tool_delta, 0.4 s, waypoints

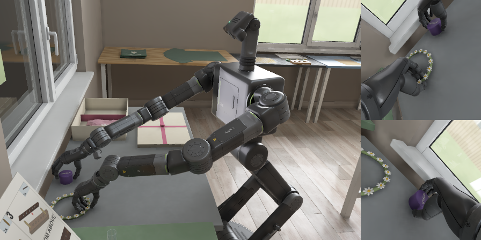R -443 784 1105, -26 97 -4, -91 -25 -34, 57, tips 15 12 125, 21 83 125, 4 86 125, -12 85 122, -27 84 111. L -308 798 943, 0 100 0, 99 0 -16, 14, tips 16 -34 123, 21 -62 124, 4 -65 124, -13 -63 122, -28 -63 109. Base. Camera 812, 2 41 91, 100 -5 0

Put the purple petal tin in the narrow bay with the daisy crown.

R500500500500500500481t500509499i500494500m500496500r500494500l499498499 L500500500500500500498t499498500i500502499m500500500r500502500l500502500 B500500500
